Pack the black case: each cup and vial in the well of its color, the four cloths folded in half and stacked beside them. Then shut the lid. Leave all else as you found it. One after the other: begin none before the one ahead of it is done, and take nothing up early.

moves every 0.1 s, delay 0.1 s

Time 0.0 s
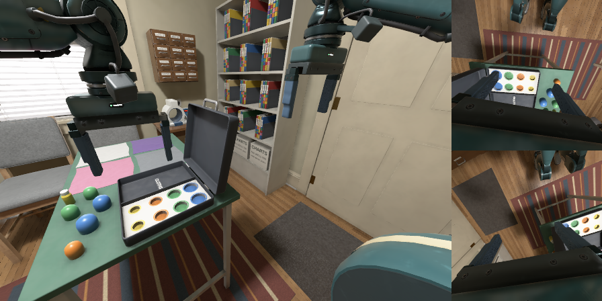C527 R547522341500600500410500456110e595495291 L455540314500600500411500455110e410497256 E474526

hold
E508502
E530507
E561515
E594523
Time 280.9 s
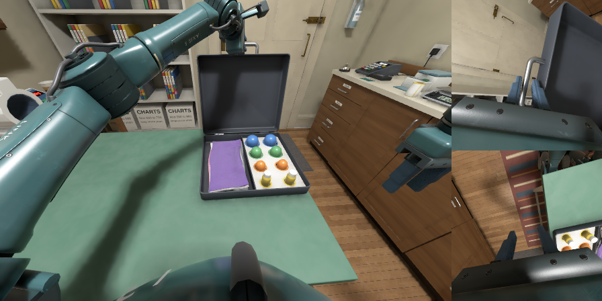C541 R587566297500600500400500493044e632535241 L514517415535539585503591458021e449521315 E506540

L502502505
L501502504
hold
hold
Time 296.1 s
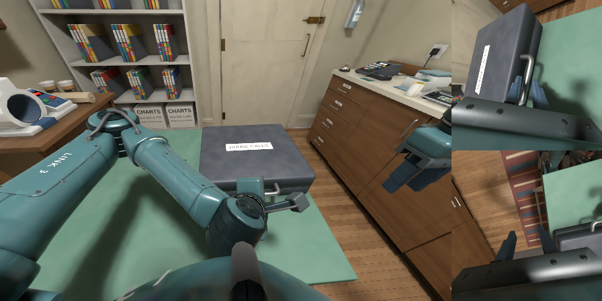C541 R587566297500600500400500493044e632535241 L519586307536566566505570428021e442541318 E506540

L480478500494498502540e478480498
L479478503493498502537
L479478503492498503500
L479477504492498503500
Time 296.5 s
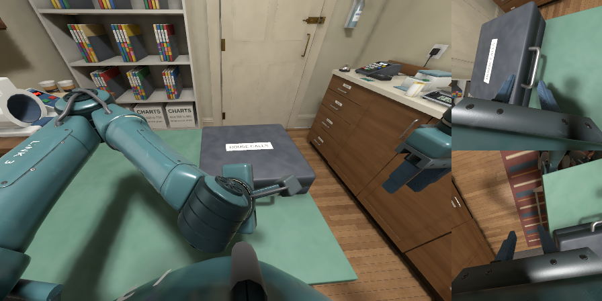C541 R587566297500600500400500493044e632535241 L511577307532572561505563423055e431533316 E506540

L479478504492498503500
L479478504493498503500
L480477504493498503500
L479477503492498503500
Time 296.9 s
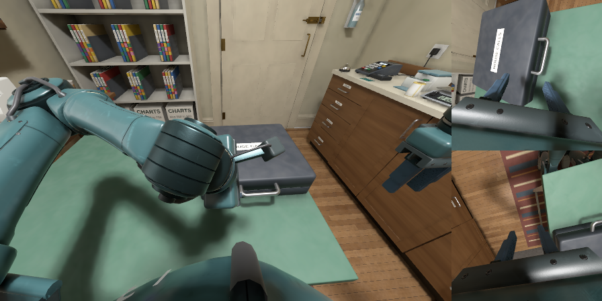C541 R587566297500600500400500493044e632535241 L502567308527580553505554416070e420529313 E506540

L479478503492498503500
L481480503493498502500
L484482502495498502500
L488486502496498502500
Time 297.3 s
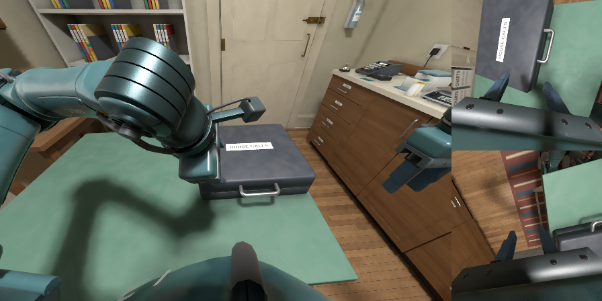C541 R587566297500600500400500493044e632535241 L494557309523586545506545411070e412525310 E506540

L491490502497499501500
L495495501
L498499500499500501500
hold
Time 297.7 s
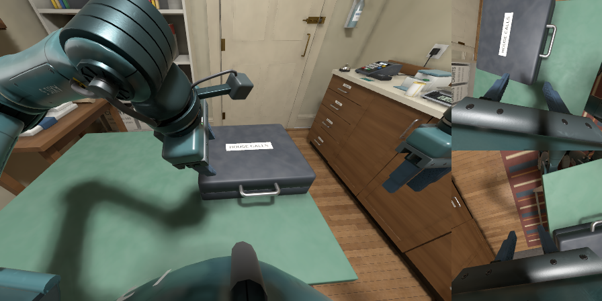C541 R587566297500600500400500493044e632535241 L490554310522588542506541409070e410525309 E506540

hold
hold
hold
hold
